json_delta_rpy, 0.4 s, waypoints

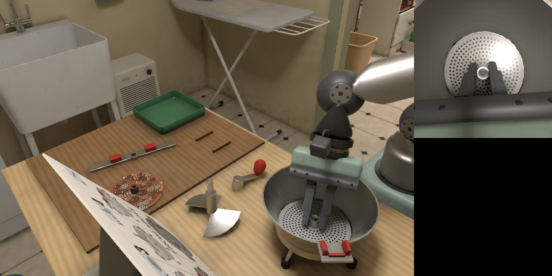R 475 -6 919, 40 18 -90, 41 -91 0, 17. Camera 861 205 1390, -50 -65 -57, -77 64 -7

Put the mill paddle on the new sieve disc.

{"arm": {"position": {"x": -0.1, "y": 0.0, "z": -2.6}, "grip": 0.42}}
